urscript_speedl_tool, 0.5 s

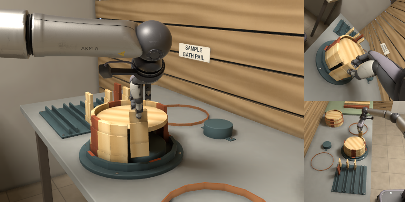R -30 227 658, -1 100 7, -16 -7 98, 4, tips 12 31 104, 19 47 105, 5 48 105, -9 36 47. Base. Camera 380, 0 29 96, 100 0 0

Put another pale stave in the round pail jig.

speedl(in_tool([0.000, 0.002, 0.018, 0.00, 0.00, -0.01]), a=5)
rq_move(255)
set_thumb([0.000, 0.000, 0.000])
set_index([0.000, 0.000, 0.000])
set_middle([0.000, 0.000, 0.000])
set_ring([0.000, 0.000, 0.000])
set_base([0.000, 0.000, 0.000])
